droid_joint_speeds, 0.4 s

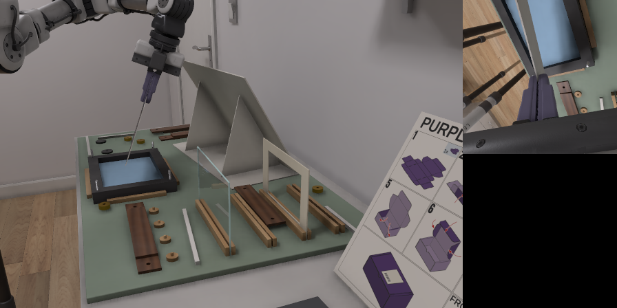R joints -59 104 85 124 59 100 35, 551 -9 232, -37 8 -93, 91 -17 -38, 0. Torso joints 686. Base. Camera 421 -1123 456, 27 91 -32, 95 -30 -4

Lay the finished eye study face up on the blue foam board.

[-0.34, 0.06, 0.21, 0.20, 0.04, -0.09, 0.31, 1.00, 0.000, 0.000, 0.000, 0.000]
